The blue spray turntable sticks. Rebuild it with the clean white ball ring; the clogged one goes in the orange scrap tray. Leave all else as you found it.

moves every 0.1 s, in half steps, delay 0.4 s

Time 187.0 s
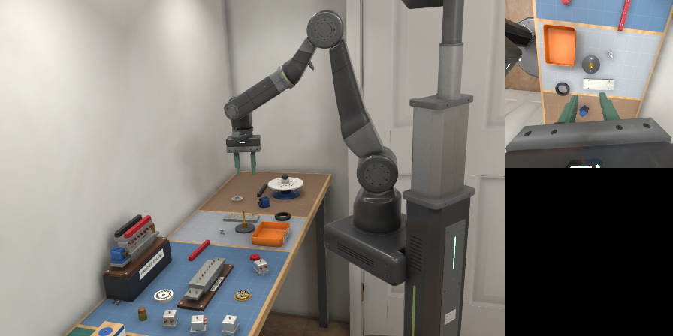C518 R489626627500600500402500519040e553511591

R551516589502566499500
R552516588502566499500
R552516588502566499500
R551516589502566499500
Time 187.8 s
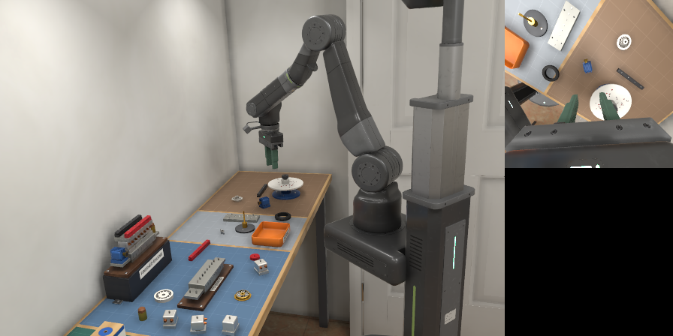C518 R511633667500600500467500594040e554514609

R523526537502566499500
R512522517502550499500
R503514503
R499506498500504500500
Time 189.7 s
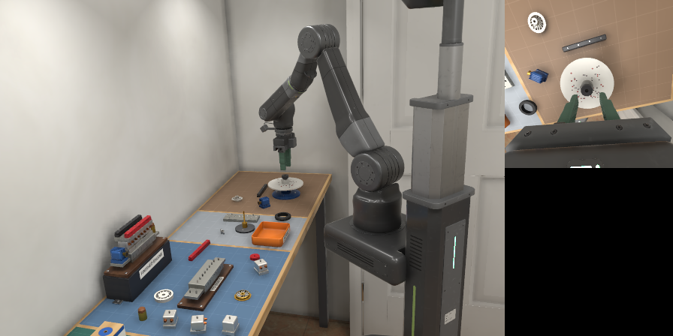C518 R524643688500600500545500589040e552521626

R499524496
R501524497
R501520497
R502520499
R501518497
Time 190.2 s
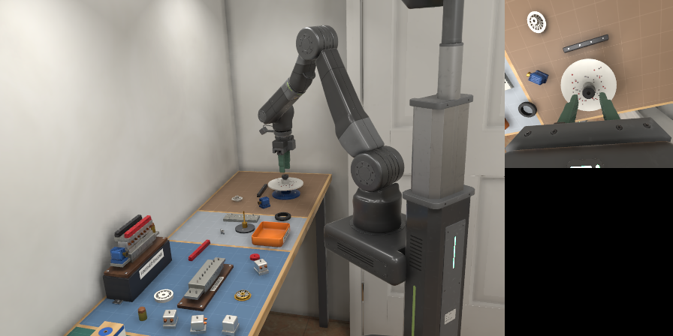C518 R523646688500600500545500589040e550522628

R499514498
R500508500
hold
hold
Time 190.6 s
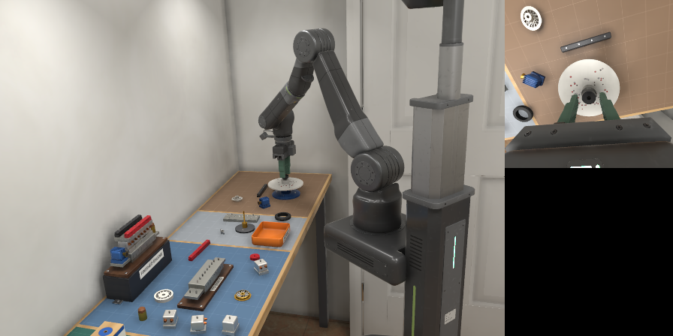C518 R523651688500600500545500589040e548524630

hold
R501498497500500500460
hold
hold
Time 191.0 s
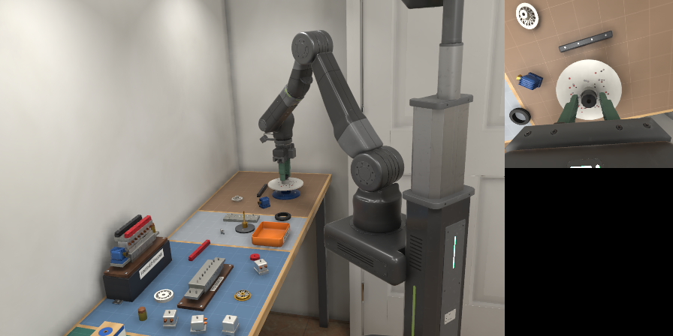C518 R523653688500600500545500589040e547525631

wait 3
R499500498502476499500
R499500498502432499500
R499500498500400500500
R499500498500390500500
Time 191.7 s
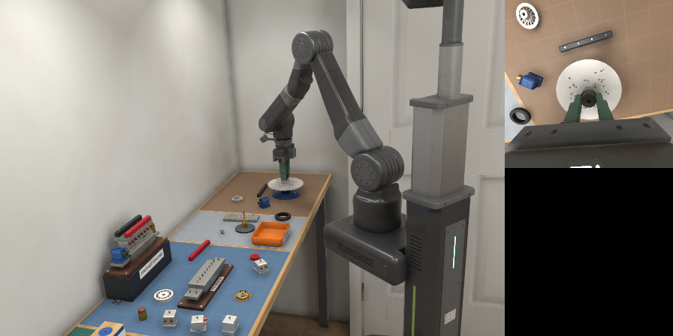C518 R523653688500600500545500589027e547525631

R499500498500388500500
R499500498500390500500
R499500498501390502500
R501500497501390502500
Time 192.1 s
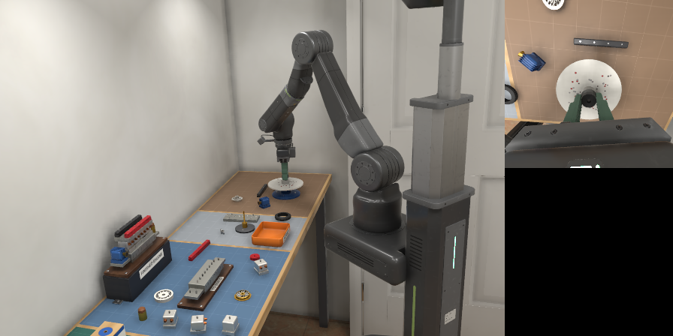C518 R523653688500600500503500600027e547525631

R501500497500390500500
R501500497500392500500
R501500497501392502500
R501500496500392500500
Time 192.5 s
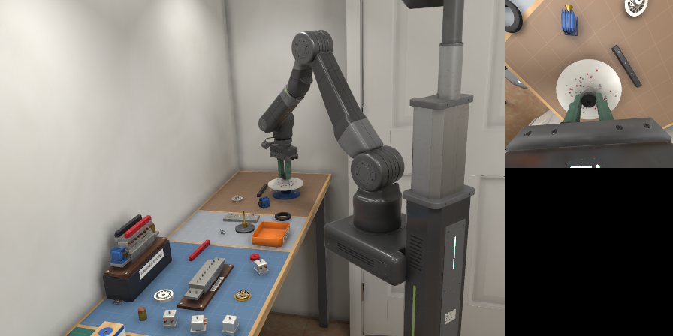C518 R523653688500600500427500569027e547525631

R501500496500392500500
R501500497498390501500
R501500497498390501500
R501500497500392500500
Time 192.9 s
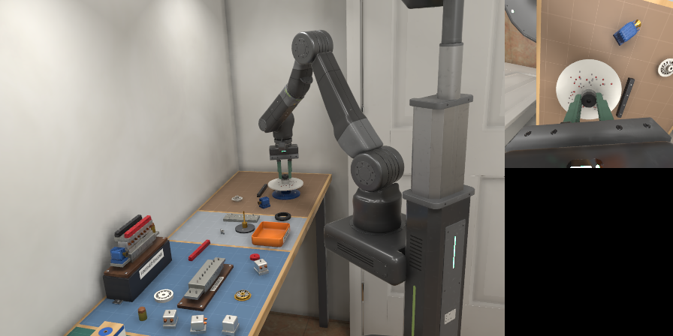C518 R523653688500600500400500492027e547525631

R501500497500392500500
R501500497498390501500
R503500497500390500500
R503500497500392500500
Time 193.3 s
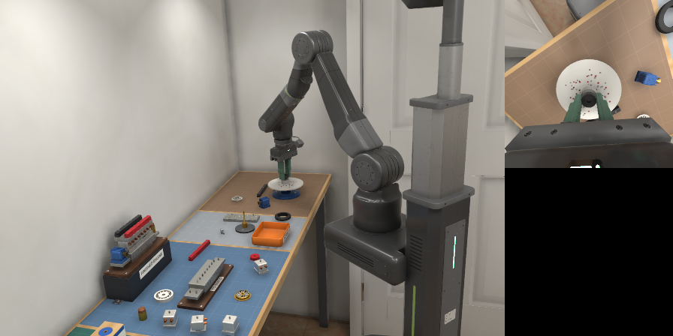C518 R522653688500600500439500421027e547525631

R501500497499392498500
R501500497499392498500
R502498499500392500500
R502498499500390500500
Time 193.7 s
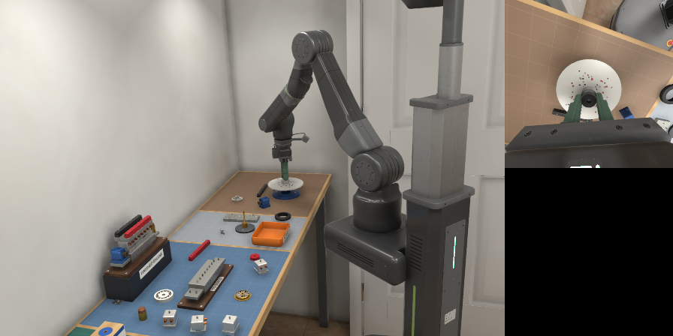C518 R522653688500600500518500402027e547525631

R502498499499390498500
R502498499500392500500
R502498499500416500500
R502500499502460499500
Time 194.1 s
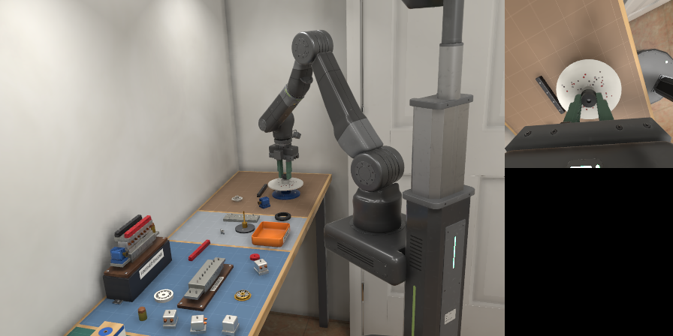C518 R522653687500600500585500447027e547525631

hold
hold
R502500499499500498510
hold
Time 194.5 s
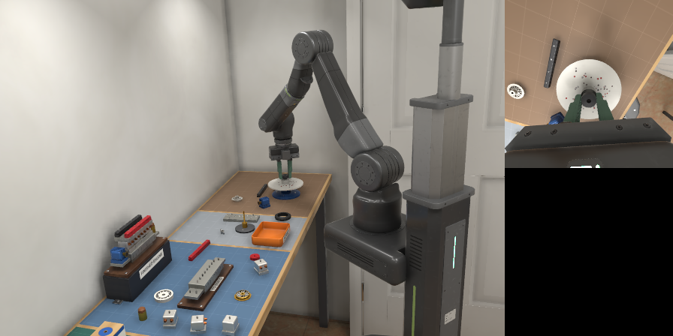C518 R523653687500600500598500520027e547525631

hold
hold
hold
hold
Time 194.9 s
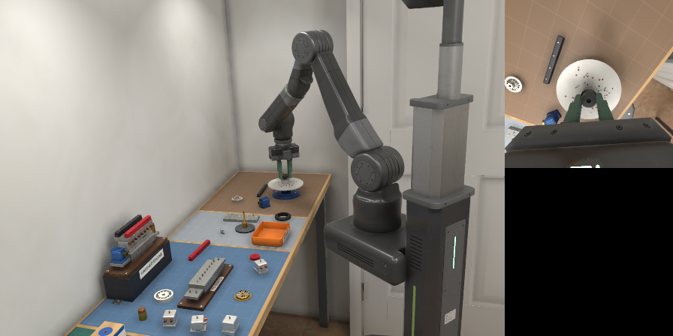C518 R523653687500600500597500524027e547525631

hold
hold
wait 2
R501498497500508500500
R499498498500546500500
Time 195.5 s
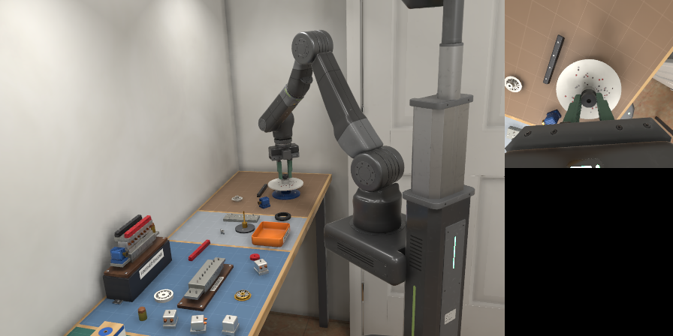C518 R523653688500600500597500524036e547525631

R499498498500588500500
R501498497502606499500
R502498499502608499500
R502498499500608500500
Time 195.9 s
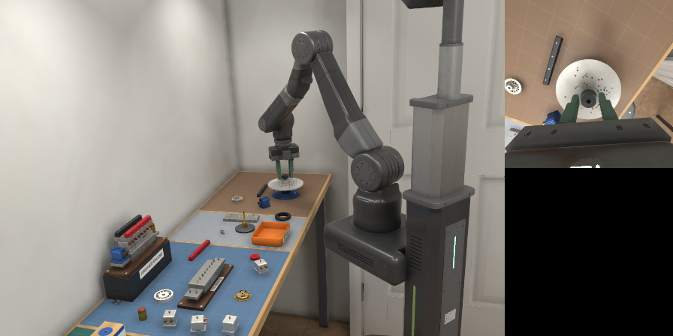C518 R523653687501600500599499517037e547525631

R502500499500608500500
R501500497500608500500
R499498498500608500500
R500498500500610500500
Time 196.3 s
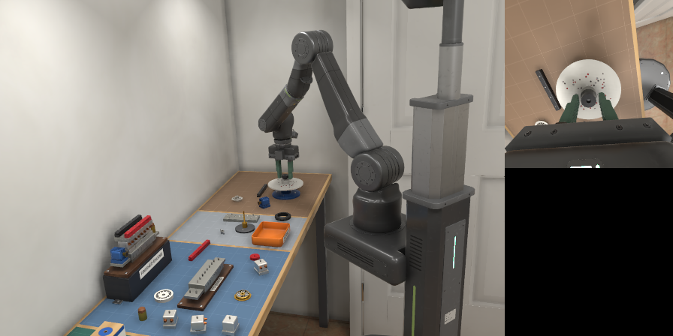C518 R523653687501600500587499450037e547525631

R502498499500610500500
R501498497500608500500
R501498497500608500500
R500500500500608500500
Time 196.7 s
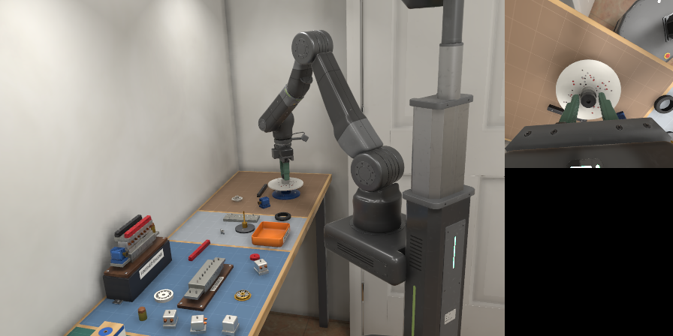C518 R523653687500600499522499402037e547525631

R502500499500608500500
R502498499500610500500
R501498497500610500500
R499498498500608500500
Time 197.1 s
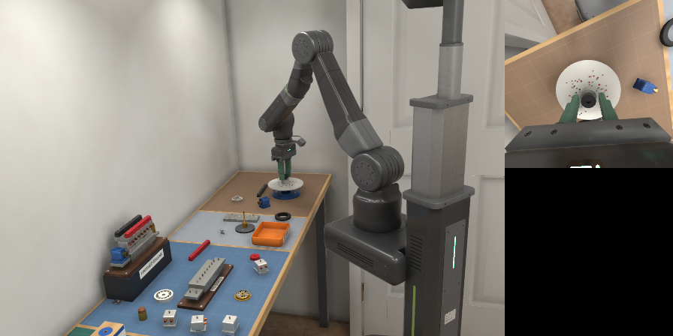C518 R523653687500600499434499425037e547525631

R500498500500608500500
R502500499500608500500
R501500497500608500500
R501498497500608500500
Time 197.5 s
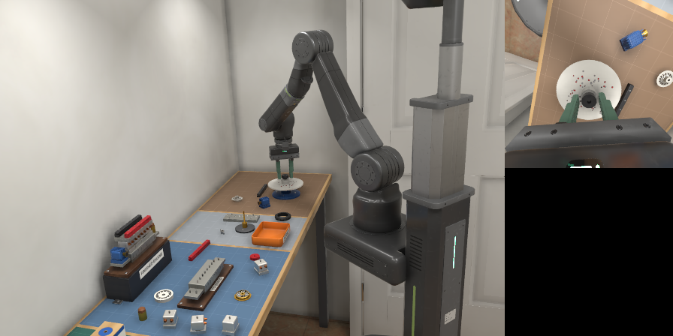C518 R523653687500600500401500489037e548525631

R502498499500610500500
R502498499500610500500
R502500499500608500500
R501500497500608500500
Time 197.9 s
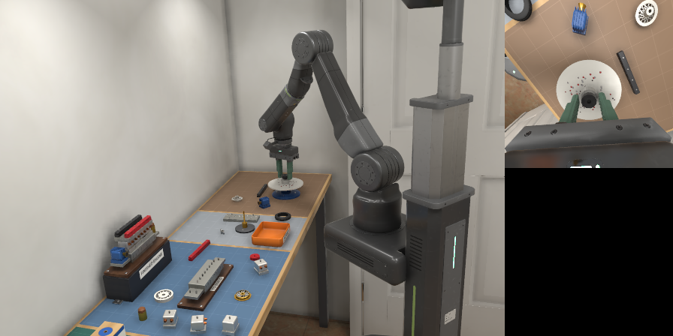C518 R522653687500600500432500573037e547525631

R501498497500602500500
R499498498502562499500
R500498500502520499500
hold
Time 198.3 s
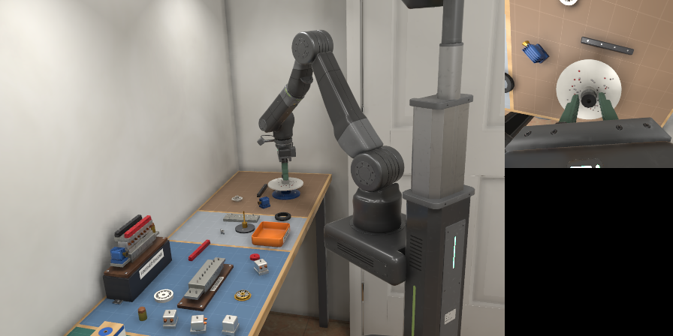C518 R523653688500600500509500600037e547525631

R502498499500500500500
R501500497500500500464
hold
hold
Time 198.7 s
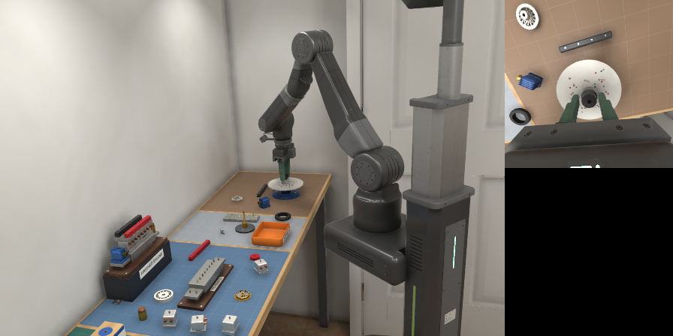C518 R522653688500600501545499589037e547525631

R502498499
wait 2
R501498497500492500500
R501498497500454500500
R501498497500412500500
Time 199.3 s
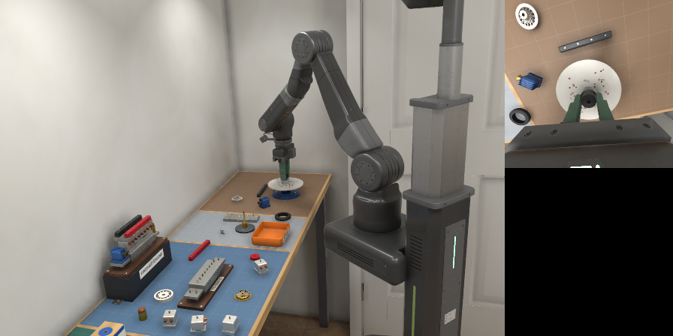C518 R523653688500600500545500589027e547525631

R501498497500394500500
R501498497500392500500
R501498497500392500500
R501498497500392500500
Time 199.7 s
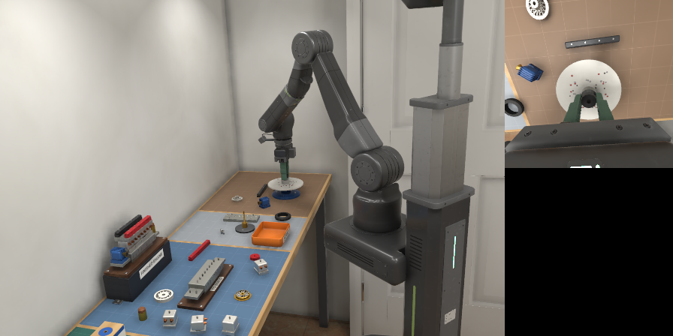C518 R523653688500600501522499598027e547525631

R501498497500392500500
R501498497500390500500
R501498497500390500500
R501498497500392500500
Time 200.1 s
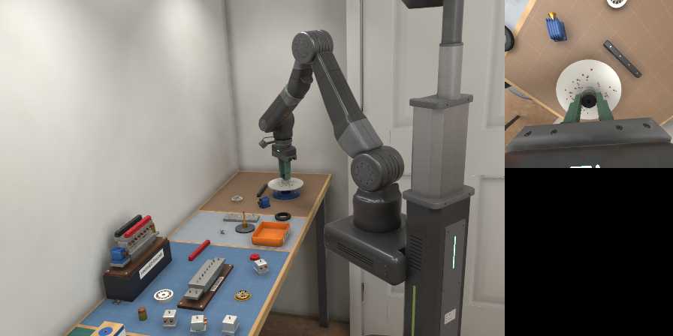C518 R523653688500600501452499588027e547525631

R501498497500392500500
R501498497500392500500
R501498497500390500500
R501498497500390500500
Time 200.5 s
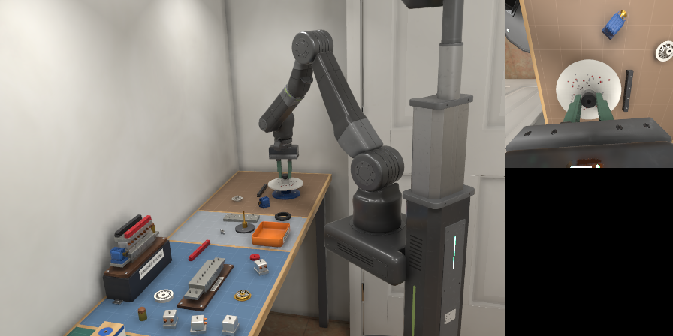C518 R523653688500600500401499513027e548525631

R501498497500392500500
R501498497500392500500
R501498497500392500500
R501498497500390500500
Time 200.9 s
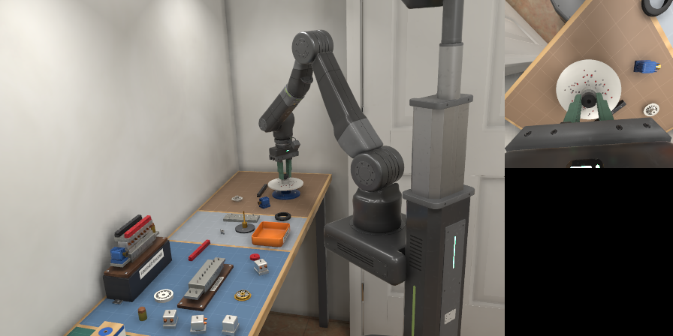C518 R523653688500600500424500435027e548525631

R501498497500390500500
R501498497500392500500
R501498497500392500500
R501498497500390500500
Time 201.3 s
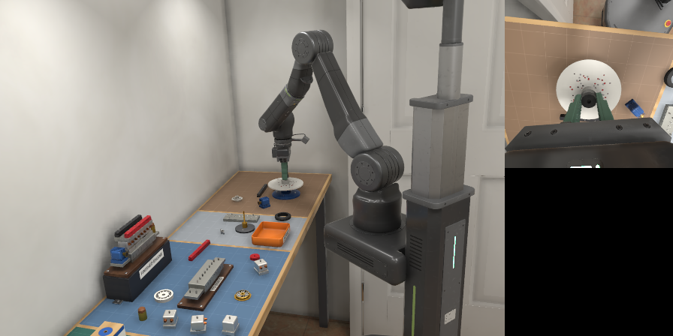C518 R523653688500600500497500400027e548525631

R501498497500390500500
R501498497500392500500
R501498497500392500500
R501498497500398500500
